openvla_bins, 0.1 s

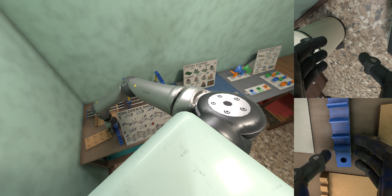R -268 243 837, 9 59 80, -89 41 -21, 37, tips 0 -28 145, 23 27 147, 0 27 146, -23 27 146. L -76 1045 566, 2 89 46, 25 -45 86, 50, tips 0 34 145, 23 -33 147, 0 -33 147, -23 -33 147. Base. Head -41 52. Camera 1616, 0 -62 -78

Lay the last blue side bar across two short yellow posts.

128 129 129 128 128 128 75 128 128 128 128 128 128 128 128 128 128 128 128 128 128 128 128 128 128 101 128 128 128 128 128 128 128 128 128 128 128 128 128 128 128 128 128
